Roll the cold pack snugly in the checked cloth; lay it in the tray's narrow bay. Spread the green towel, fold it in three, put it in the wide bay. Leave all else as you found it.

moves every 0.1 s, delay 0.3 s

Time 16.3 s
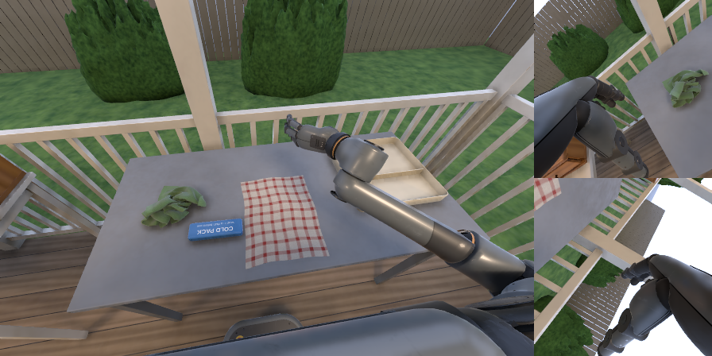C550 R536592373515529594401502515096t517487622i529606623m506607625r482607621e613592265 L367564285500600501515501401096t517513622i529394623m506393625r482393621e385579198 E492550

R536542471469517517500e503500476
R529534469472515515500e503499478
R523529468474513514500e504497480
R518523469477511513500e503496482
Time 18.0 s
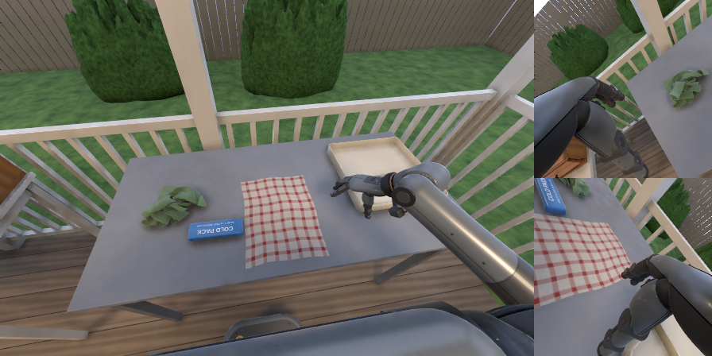C550 R569633336500600500431500573096t517487622i529606623m506607625r482607621e618590236 L367564285500600501515501401096t517513622i529394623m506393625r482393621e385579198 E492550

Rt500501500i500499500m500498500r500499500 L507512508t500499500i500501500m500501500r500501500
Rt500503501i500497501m500496500r500496500 L514522515t500495501i500503501r500501500
Rt500505501i500495501m500498500r500498500 L520531520t500499500i500501500m500502500r500502500
Ri499494501m500495500r500495500 L523536524t500499501i500501501m500503500r500502500
Rt500506500i499495500m500495500r500495500 L524537525r500502500
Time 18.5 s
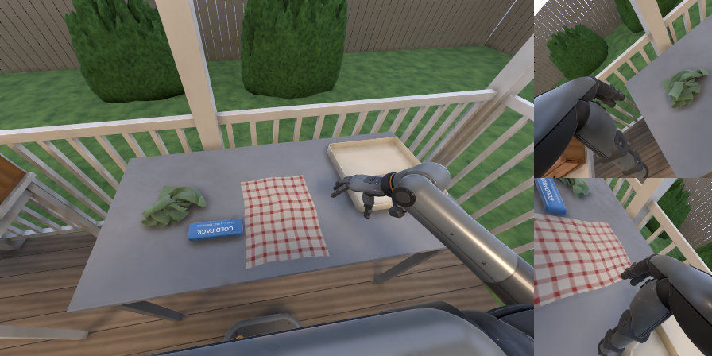C550 R569633336500600500431500573096t517490622i529604624m506605625r482605621e618590236 L369567287500600501515501401096t517512622i529395624m506394625r482394621e385579198 E492550

Rt500505500i500496500m500495500 L525538525i500501501
Rt500505500i500496500m500495500r500495500 L526538524501500499500i500502501m500502500r500501500
Rt500505500i500496500m500495500r500495500 L528537523t500498500r500501500
Rt499506500i500496500m500495500r500495500 L530536522t500498501m500502500r500502500
